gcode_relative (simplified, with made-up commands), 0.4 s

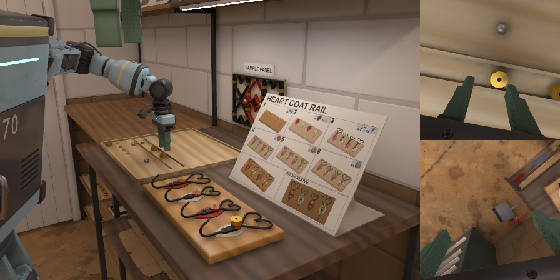R 380 -335 458, 0 0 -100, 0 100 0, 110. L 325 557 60, 0 0 -100, -44 90 0, 42. Base. Camera 453 -714 457, 3 96 -29, 100 -4 -2

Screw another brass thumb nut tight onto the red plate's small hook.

T2 G91 G1 X-4.1 Y10.3 Z-4.3 A-0.1 B0.0 C0.9 S42.4
